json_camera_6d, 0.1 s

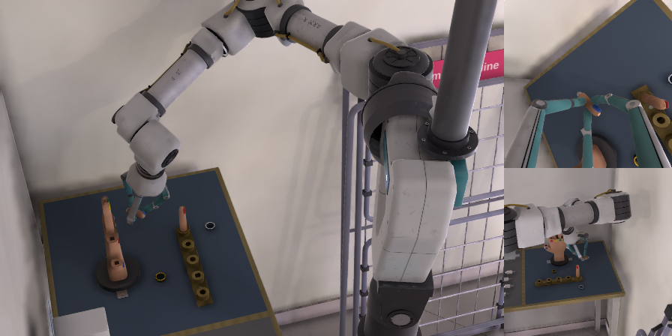R -262 97 1798, -26 48 84, 64 74 -22, 13, tips 0 -11 198, 12 6 199, -13 7 199. Base. Camera 1357, 0 -73 -68
{"arm": {"position": [-0.262, 0.097, 1.798], "rotation": [0.726, -0.476, 0.497, 0.637, 0.737, -0.224], "gripper": 0.013, "thumb": [0.000, -0.011, 0.198], "index": [0.012, 0.006, 0.199], "middle": [-0.013, 0.007, 0.199]}, "base": [0.000, 0.000, 0.000]}

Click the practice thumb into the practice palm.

{"arm": {"position": [-0.235, 0.102, 1.773], "rotation": [0.717, -0.482, 0.504, 0.692, 0.579, -0.431], "gripper": 0.000, "thumb": [0.000, -0.005, 0.196], "index": [-0.004, 0.001, 0.193], "middle": [0.001, 0.002, 0.194]}, "base": [0.000, 0.000, 0.000]}
